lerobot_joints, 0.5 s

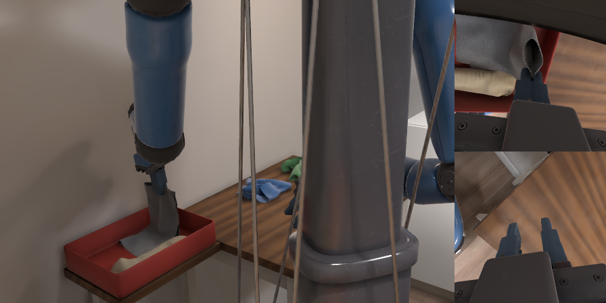R joints -11 -29 115 17 -54 -90, 353 -108 120, 47 34 -81, 87 0 50, 30. L joints -2 26 66 7 -88 34, 610 174 140, 7 -12 -99, 53 -84 15, 3. Torso joints 790. Base. Camera -727 344 702, 91 -25 -33, -28 -96 -5
{"right_j1.pos": -11.0, "right_j2.pos": -29.1, "right_j3.pos": 115.3, "right_j4.pos": 17.4, "right_j5.pos": -54.4, "right_j6.pos": -90.3, "right_grip.pos": 32, "left_j1.pos": -1.5, "left_j2.pos": 26.4, "left_j3.pos": 65.8, "left_j4.pos": 7.0, "left_j5.pos": -87.7, "left_j6.pos": 33.7, "left_grip.pos": 3, "t1.pos": 790.3, "forward.pos": 0.0, "left.pos": 0.0, "turn_left.pos": 0.0}

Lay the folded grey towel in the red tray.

{"right_j1.pos": -11.0, "right_j2.pos": -29.1, "right_j3.pos": 115.3, "right_j4.pos": 17.3, "right_j5.pos": -54.4, "right_j6.pos": -90.3, "right_grip.pos": 32, "left_j1.pos": -3.7, "left_j2.pos": 29.3, "left_j3.pos": 59.0, "left_j4.pos": 5.0, "left_j5.pos": -84.7, "left_j6.pos": 35.5, "left_grip.pos": 1, "t1.pos": 790.3, "forward.pos": 0.1, "left.pos": -0.1, "turn_left.pos": 0.0}
